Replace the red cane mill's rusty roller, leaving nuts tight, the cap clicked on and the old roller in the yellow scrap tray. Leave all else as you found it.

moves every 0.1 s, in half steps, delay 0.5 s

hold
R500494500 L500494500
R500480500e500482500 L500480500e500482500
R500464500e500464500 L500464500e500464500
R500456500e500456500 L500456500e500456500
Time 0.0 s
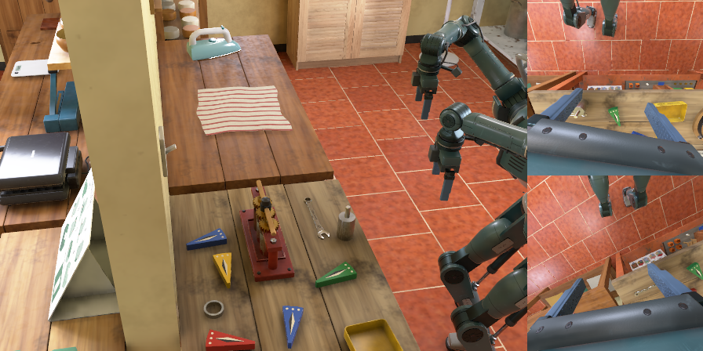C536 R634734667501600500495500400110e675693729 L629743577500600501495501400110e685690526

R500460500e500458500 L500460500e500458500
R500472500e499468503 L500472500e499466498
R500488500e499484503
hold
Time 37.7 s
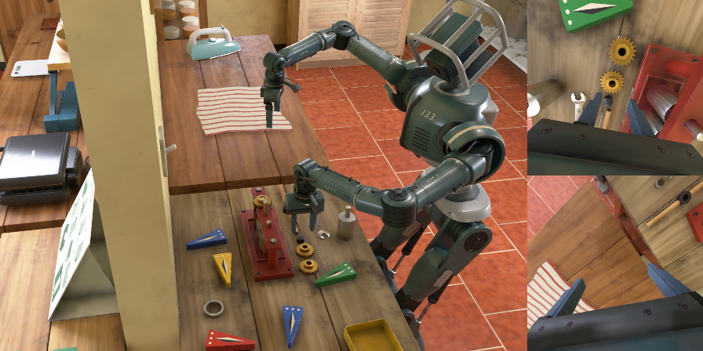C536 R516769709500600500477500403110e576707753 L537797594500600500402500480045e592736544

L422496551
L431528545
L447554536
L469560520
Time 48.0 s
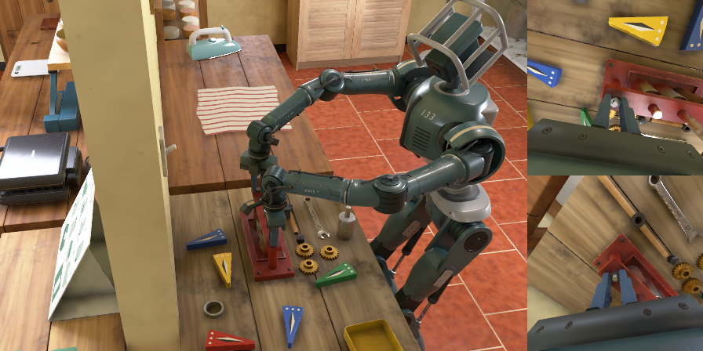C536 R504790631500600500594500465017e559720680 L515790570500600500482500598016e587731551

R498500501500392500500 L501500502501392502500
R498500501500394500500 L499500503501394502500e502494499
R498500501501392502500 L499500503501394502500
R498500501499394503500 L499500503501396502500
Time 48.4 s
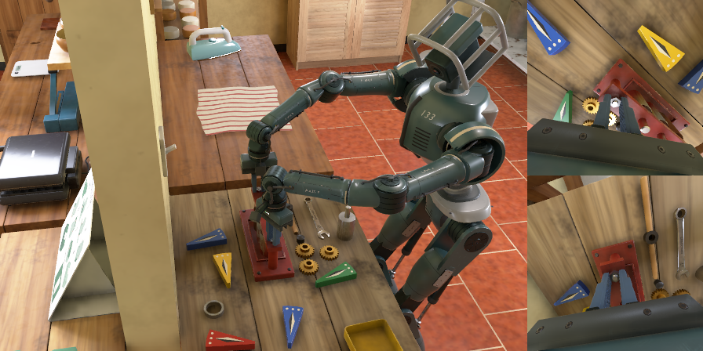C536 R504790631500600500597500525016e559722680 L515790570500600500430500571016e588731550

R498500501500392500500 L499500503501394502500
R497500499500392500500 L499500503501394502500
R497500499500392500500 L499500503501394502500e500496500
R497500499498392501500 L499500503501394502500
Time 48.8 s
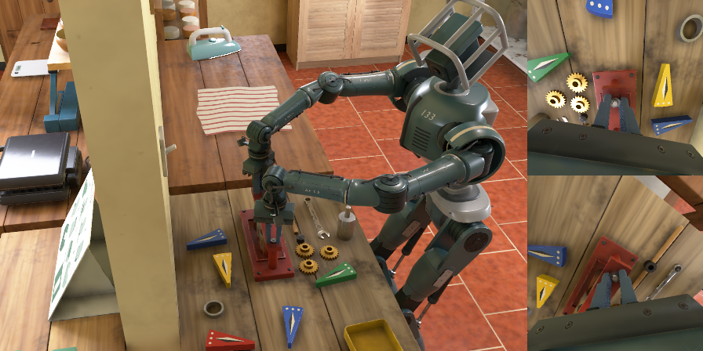C536 R504790631500600500550500587016e558723680 L515789570500600500400500500016e588731551

R497500499498394501500 L499500503501394502500
R497500499498394501500 L499500503499394503500
R497500499498394501500 L499500503499394503500e503496497
R499500498498394501500e499502503 L499500503501396504500
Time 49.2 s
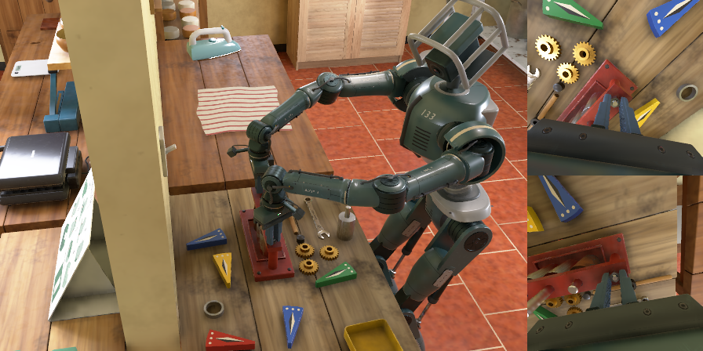C536 R504790631500600500472500596016e558724681 L515789570501600500430500429016e587732551

R499500498498392501500 L499500503501394502500
R499500498500392500500 L499500503501394502500
R499500498500392500500 L498500501501394502500
R499500498500392500500 L498500501501394502500
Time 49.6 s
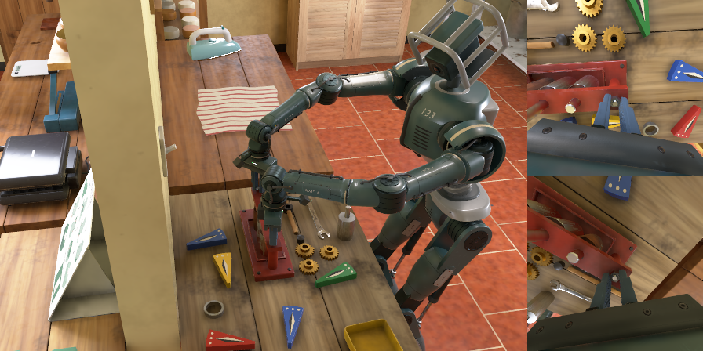C536 R504789631500600500412500548016e558724682 L515789570501600500501500400016e587732551

R499500498498392501500 L498500501501394502500e501494497
R499500498498394501500 L498500501499396503500
R501500497500392500500 L498500501499394503500
R501500497501394502500 L498498501501396502500
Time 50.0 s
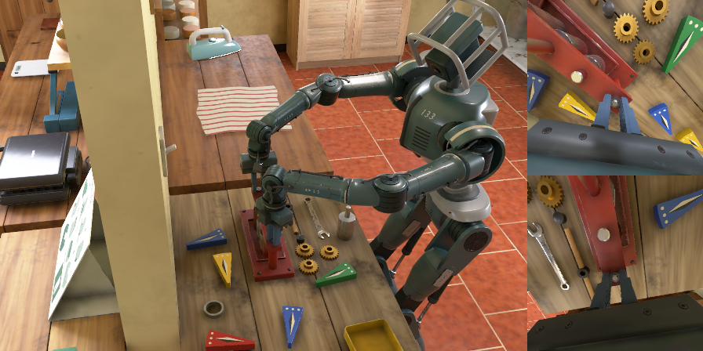C536 R504789631500600500405500470016e558725682 L515789570500600500572500430016e587731551

R502500499501392502500 L500498500501394502500
R502500499500394500500 L500498500499394504500e501496496
R502500499500400500510 L501498502499400503510
R500500500500436500500 L501500502501438502500
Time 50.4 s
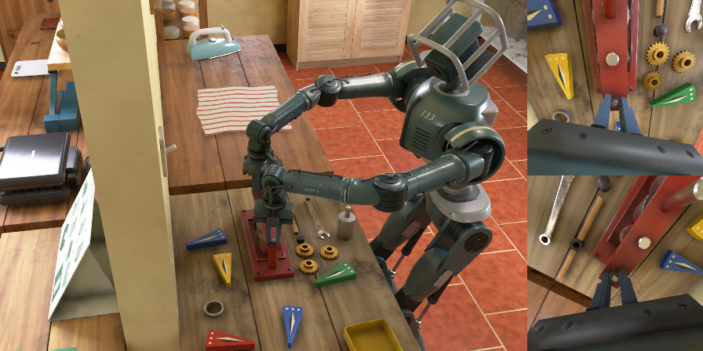C536 R503789631500600500455500411016e557726682 L515789570501600500600499501016e587730551

L501500502501478502500
hold
R502500499500508500500 L499500498500508500500
R500500500500544500500 L499500498499544498500
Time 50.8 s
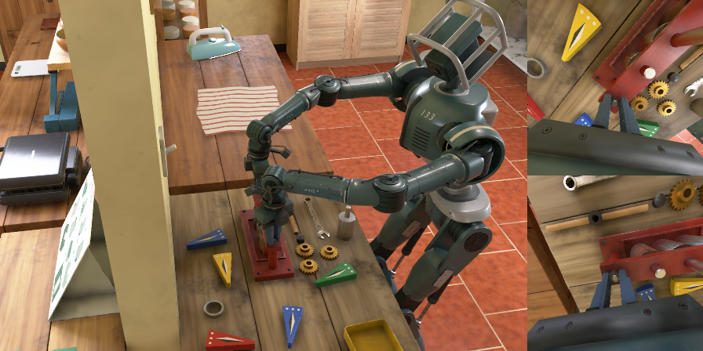C536 R503789631500600500532500405016e557727683 L515789570500600500570500572016e587731551

R498498501500584500500 L500500500499584498500
R500498500499604498500 L500500500500604500500e499494498
R502500499499608498500 L500500500500610500500
R500500500500608500500e501492496 L500498500499608498500
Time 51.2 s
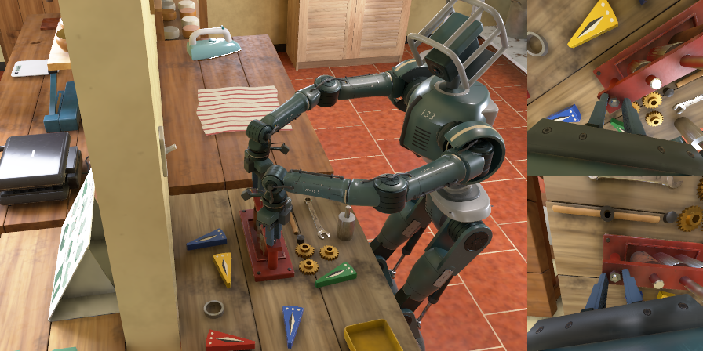C536 R503789631500600500549500413026e557727683 L515789570500600500556500583026e588731550

R500500500500608500500 L500500500499608498500
R500500500500608500500 L500500500499608498500
R500500500500608500500 L500500500499608498500
R500500500500608500500 L500500500501608497500e502496499
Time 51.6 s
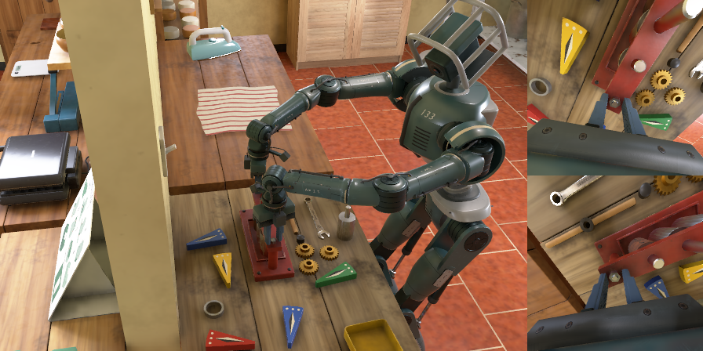C536 R504789631500600500489500401026e557727683 L515789570500600500594500535026e588731551

R500500500498608501500 L500502500501606497500
R500500500498608501500 L500500500500608500500
R498498501500606500500e502490495 L500500500500608500500
R500500500499608498500 L499500498499608498500
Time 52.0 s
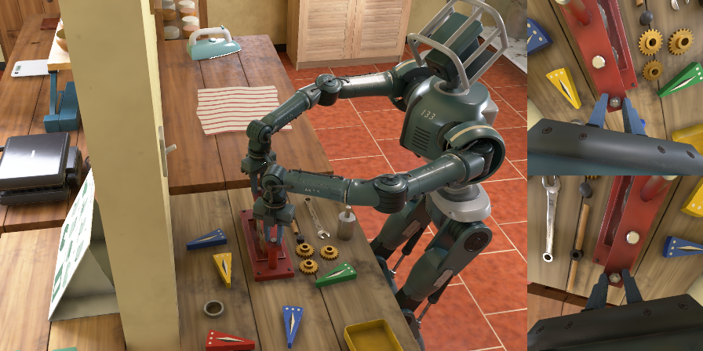C536 R504789631500600500421500439026e558726682 L515789570500600500590500456026e587731551

R500500500499608498500 L500500500499608498500
R501502502500608500500 L501500502499608498500
R500500500500608500500 L500500500499608498500e502494499
R500500500500608500500 L500500500500608500500
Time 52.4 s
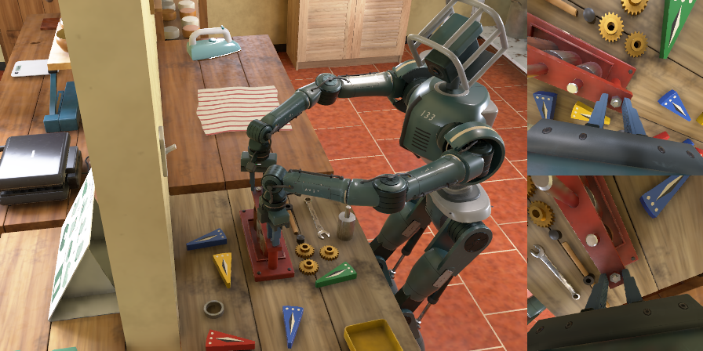C536 R504789631500600500401500515026e558725683 L515789570500600500531500405026e587731551

R500500500500608500500 L500500500500608500500
R499500498500608500500 L500500500499608498500
R500500500500610500500 L500500500499610498500
R500500500500608500500 L500500500499608498500e500496500
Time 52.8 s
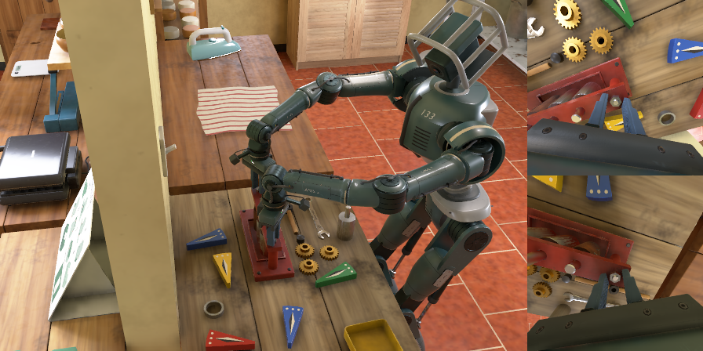C536 R504789631500600500442500581026e558724682 L515789570500600500453500412026e588732551

R500500500500608500500e505488496 L500500500499608498500
R502500499500608500500 L500500500499608498500
R500498500498608501500 L500500500499608498500
R500500500497608499500 L500500500501608497500
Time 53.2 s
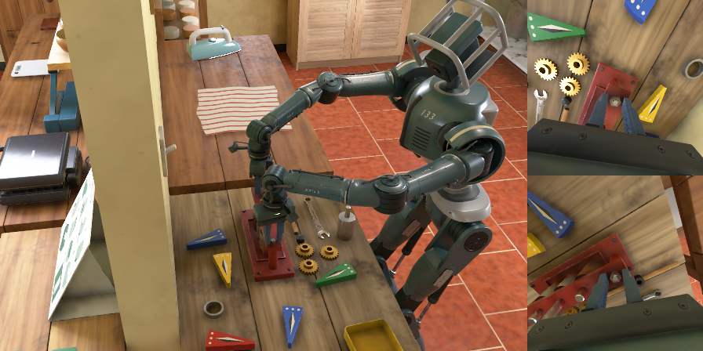C536 R503789631500600500519500598026e558723681 L515789570500600500404500473026e588731550

R498500501499600498500 L500500500502600499500
R500500500500562500500 L500502500500562500500
R502500499500524500500 L499500498500524500500
hold
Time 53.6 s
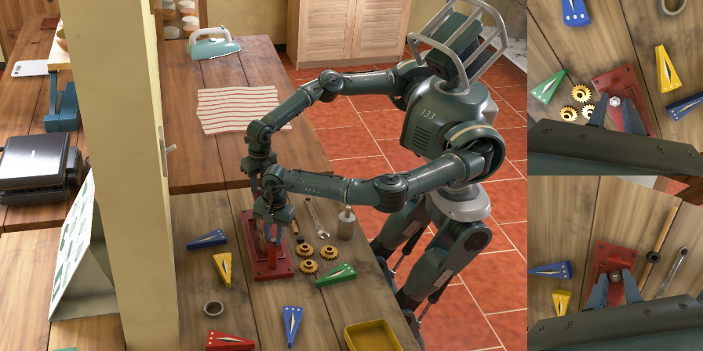C536 R504789631500600500584500554026e559721680 L515789570500600500414500550026e587731551

R500502500500500500474 L500500500500500500474
L500500500
R500500500
hold
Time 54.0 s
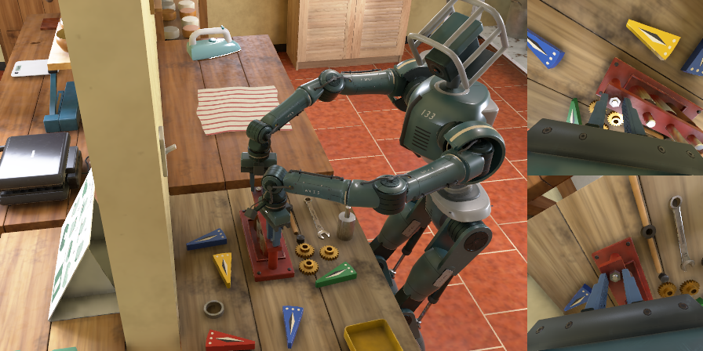C536 R504789631500600500600500500026e559721680 L515789570500600500455500590026e588732551

hold
hold
R500500500500454500500e500502500 L499500503501454502500e500494500
R500500500500410500500 L499500503501410502500
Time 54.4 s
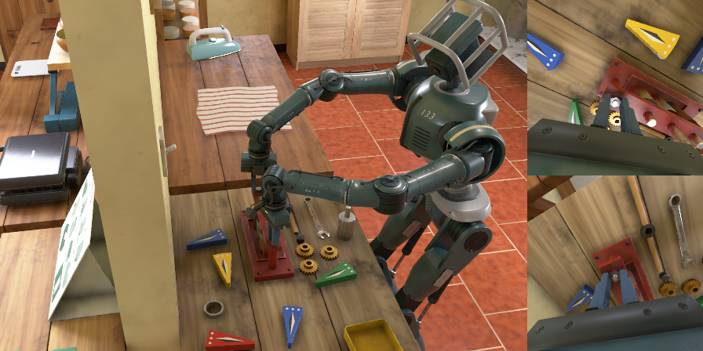C536 R504789631500600500600500499017e559721680 L515789570500600500456500590016e588732551

R500500500500392500500 L499500503501394502500
R498500501501392502500 L499500503501392502500
R498500501501392502500 L499500503501392502500e498496501
R498500501501392502500 L499500503501392502500
R498500501501392502500 L499500503501392502500
